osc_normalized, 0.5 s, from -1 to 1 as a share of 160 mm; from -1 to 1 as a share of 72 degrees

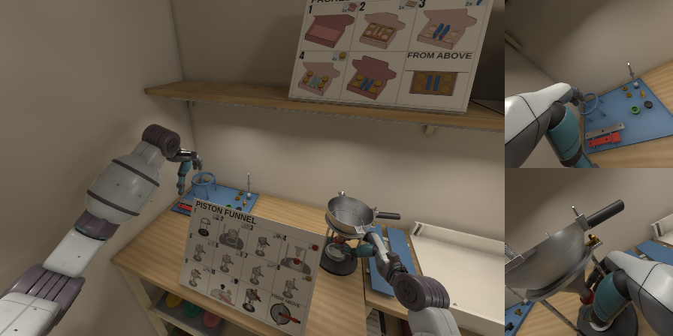R 645 -266 93, 48 74 -47, 84 -55 0, 39, tips 22 28 153, 29 87 154, 5 88 154. L 780 331 228, 0 6 -100, -100 3 1, 119, tips 22 30 142, 30 -146 143, 5 -146 144. Base. Camera 138 9 696, 85 9 -52, 10 -99 0

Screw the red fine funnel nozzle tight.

[-0.001, -0.001, 0.002, 0.002, 0.000, -0.053, 0.34, 0.000, 0.000, 0.000, 0.000, 0.000, 0.000, 0.000, 0.000, 0.000, 0.000, 0.000, 0.000, 0.000, 0.000, 0.000, -1.00, 0.000, 0.000, 0.000, 0.000, 0.000, 0.000, 0.000, 0.000, 0.000, 0.000, 0.000, 0.000]
